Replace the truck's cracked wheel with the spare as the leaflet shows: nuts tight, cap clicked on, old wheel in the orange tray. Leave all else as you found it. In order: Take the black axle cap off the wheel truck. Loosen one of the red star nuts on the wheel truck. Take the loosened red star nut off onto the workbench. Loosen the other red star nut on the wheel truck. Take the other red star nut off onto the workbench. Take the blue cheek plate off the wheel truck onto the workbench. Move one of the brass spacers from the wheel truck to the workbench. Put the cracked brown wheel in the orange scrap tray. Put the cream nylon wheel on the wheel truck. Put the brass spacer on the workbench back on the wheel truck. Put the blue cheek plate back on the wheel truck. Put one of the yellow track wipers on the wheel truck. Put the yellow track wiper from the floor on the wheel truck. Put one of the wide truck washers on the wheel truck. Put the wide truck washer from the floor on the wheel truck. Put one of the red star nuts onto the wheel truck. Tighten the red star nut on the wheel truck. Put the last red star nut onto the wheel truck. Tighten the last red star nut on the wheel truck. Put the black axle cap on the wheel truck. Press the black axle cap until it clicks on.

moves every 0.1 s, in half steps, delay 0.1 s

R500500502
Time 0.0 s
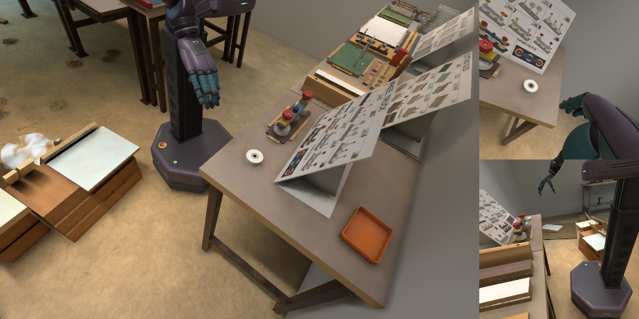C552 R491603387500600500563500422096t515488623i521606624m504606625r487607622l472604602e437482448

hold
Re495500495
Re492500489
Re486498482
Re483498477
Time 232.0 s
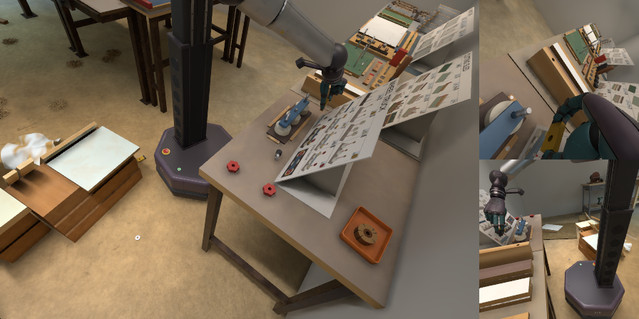C552 R602625426523596486552500585049t515515624i524575625m506583626r490543556l478542551e501535393

R454436469518568513500
R436454454524586514500
R416468441532604515500
R403476431536616513500
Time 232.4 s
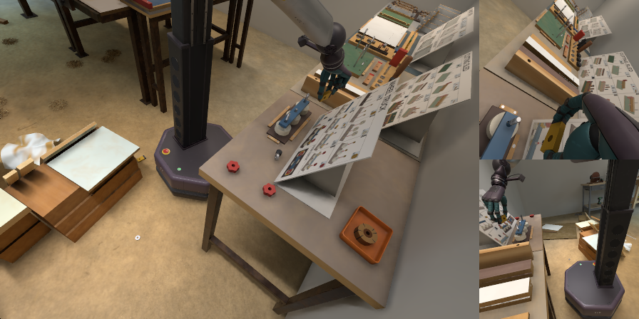C552 R595614421511599489580498560049t515515624i524575625m506583626r490543556l478542551e496516391

R394480422539620510500
R389488413540618502500
R384500406539612494500
R376514405538604487500
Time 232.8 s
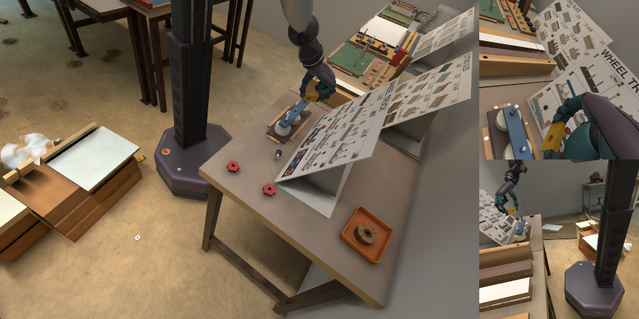C552 R578610410504600508600497496049t515515624i524575625m506583626r490543556l478542551e500486398

R374522409537598481500
R376528411536594477500
R377534415534592475500
R388542423530584472500
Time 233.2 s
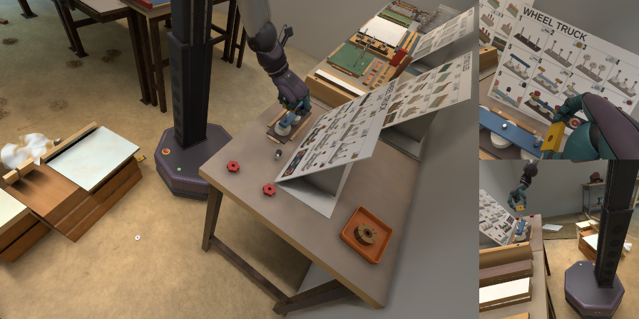C552 R557613394523595523579495439049t515515624i524575625m506583626r490543556l478542551e479490397

R402554435525574469500
R419566446517560466500
R430580455512552461500
R439584463508544461500
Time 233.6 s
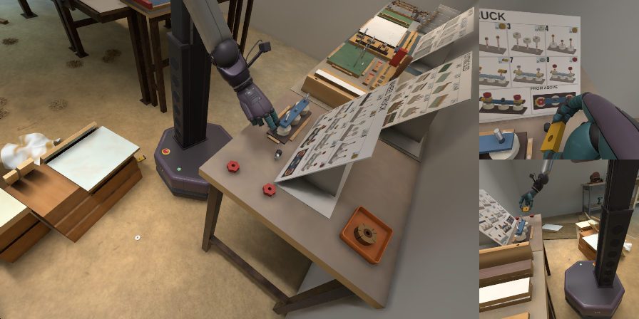C552 R541622382550584521543497410049t515515624i524575625m506583626r490543556l478542551e453507401

R449582472505538464500
R464576481504528474500
R479568491
R492558497501508494500
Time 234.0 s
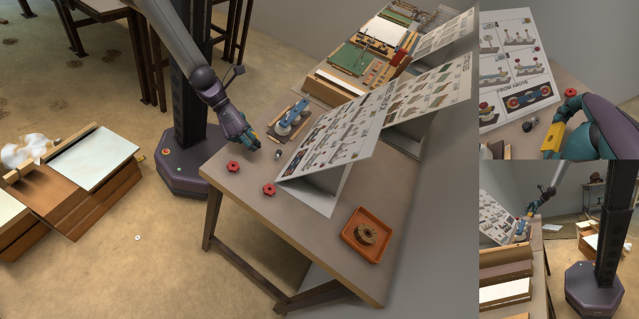C552 R532635376570571510520494402049t515515624i524575625m506583626r490543556l478542551e435535414

R498544500
R500528502
hold
hold
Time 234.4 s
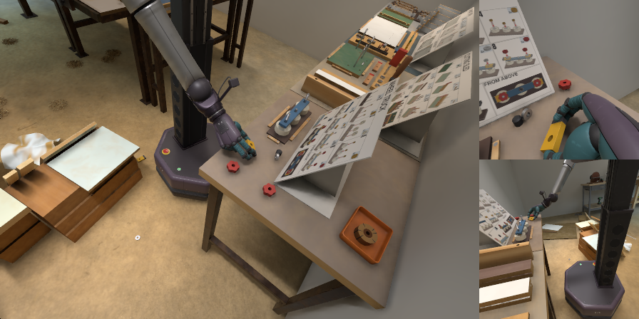C552 R531644375572569508516494401049t515515624i524575625m506583626r490543556l478542551e436543416

hold
hold
Rt500506499m500494499
R500496500t499500500m500499500
Rt500498500i500502500m500502500
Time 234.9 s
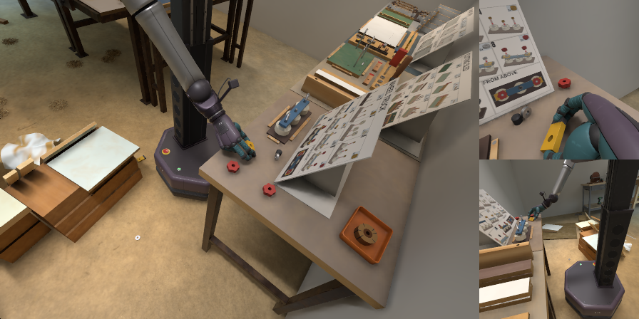C552 R531644375572569508516494401049t515514624i524575625m506583626r490543556l478542551e436544416

Rt500496500i500505500m500504500
R500496502t500491500i500512500m500509500r500499502l500499501
Ri500511500r500498506l501497503
R500492502t500495500m500501499r500499504l500499504
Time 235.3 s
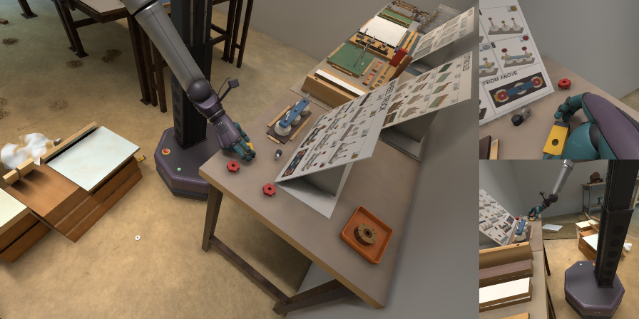C552 R531644375572569508516494401064t515508624i523583625m506590626r490542557l478541551e436543416

R502484502498500502500r500499503l501499503
R504468503496498514500m500497500r500499505l501500505
R504454503492492525500e520424462
R505456505483470536500r500500504l500500504e526412457
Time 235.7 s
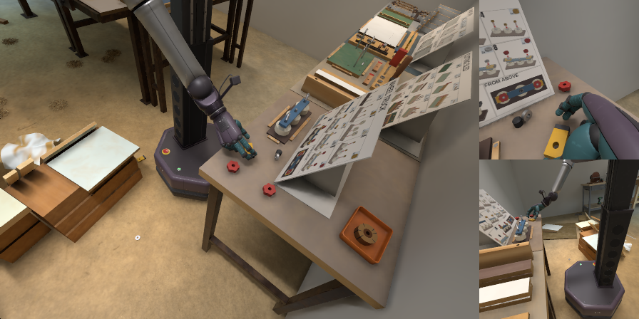C552 R531641375569572507517494402068t515505624i523587625m506589625r490540563l479539557e436541415

R507468505472446538500e525424465
R509482505466426538500e535434465
R507490505465416535500e575418444
R507494505464406537500e620400428
